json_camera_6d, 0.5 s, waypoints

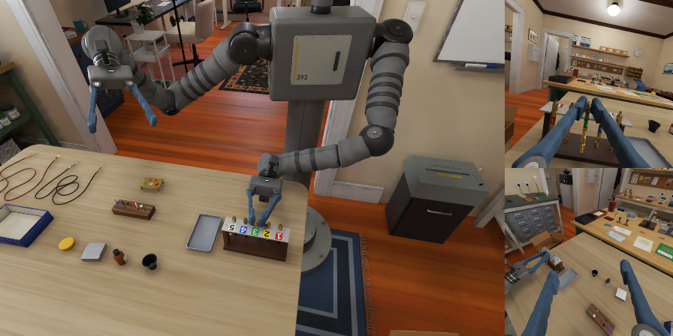R -315 -110 655, 37 89 -26, -83 20 -52, 124. L 13 138 712, -20 58 -79, -98 -15 15, 8. Camera 692, -1 -74 -68
{"right": {"position": [-0.315, -0.110, 0.655], "rotation": [0.411, -0.403, -0.818, -0.834, 0.195, -0.516], "gripper": 0.124}, "left": {"position": [0.013, 0.138, 0.712], "rotation": [0.033, -0.804, -0.593, -0.978, -0.147, 0.146], "gripper": 0.008}}

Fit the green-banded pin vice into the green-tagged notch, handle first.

{"right": {"position": [-0.315, -0.111, 0.655], "rotation": [0.411, -0.404, -0.818, -0.834, 0.195, -0.516], "gripper": 0.124}, "left": {"position": [0.013, 0.141, 0.718], "rotation": [0.033, -0.804, -0.594, -0.978, -0.148, 0.146], "gripper": 0.018}}
